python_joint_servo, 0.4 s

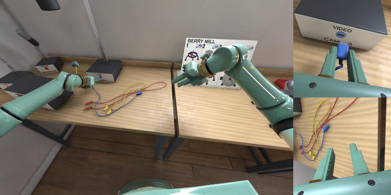R joints 56 50 -34 114 -131 94 27, 523 -193 163, 37 52 -77, -3 -82 -57, 29. L joints 68 46 -66 81 -148 43 21, 709 282 74, 80 -19 -57, -22 -98 1, 20. Torso joints 306. Base. Head -5 48. Camera 157 -7 479, 67 -6 -74, -9 -100 0
right.servo_j([0.971, 0.867, -0.594, 1.986, -2.284, 1.636, 0.477])
right.gripper.move(0.029)
left.servo_j([1.181, 0.798, -1.148, 1.419, -2.575, 0.745, 0.374])
left.gripper.move(0.020)
torso.move(0.306)
base.move(0.000, 0.000, 0.000)
head.move(-0.091, 0.839)

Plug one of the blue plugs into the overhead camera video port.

left.servo_j([1.173, 0.725, -1.147, 1.281, -2.544, 0.669, 0.339])
left.gripper.move(0.000)
